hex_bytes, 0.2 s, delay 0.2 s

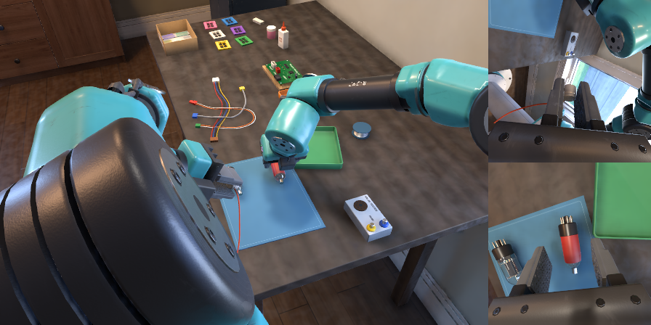R 55 641 693, -7 86 50, 99 0 14, 54. L -48 482 463, 71 61 35, 53 -79 29, 17. Camera 708, -3 69 73, 100 4 0

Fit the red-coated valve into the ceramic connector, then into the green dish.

7E07FB83A8008008006E08007FF7FF800800800FF1
